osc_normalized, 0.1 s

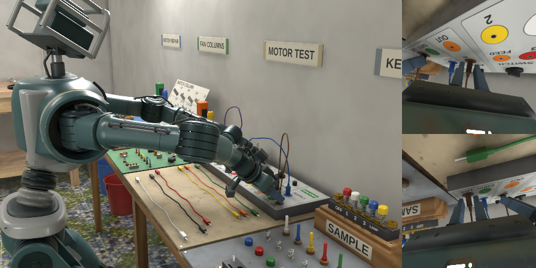R 600 -260 60, 71 1 -70, -1 100 0, 22. L 659 -155 60, 55 -45 -70, 65 76 1, 22. Base. Camera -63 -1224 572, 38 89 -26, 92 -40 -1

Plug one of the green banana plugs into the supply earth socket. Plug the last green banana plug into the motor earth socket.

[-0.021, 0.002, 0.021, 0.000, 0.000, 0.000, 0.60, -0.020, 0.010, 0.020, 0.000, 0.000, 0.000, 0.60, 0.000, 0.000, 0.000]
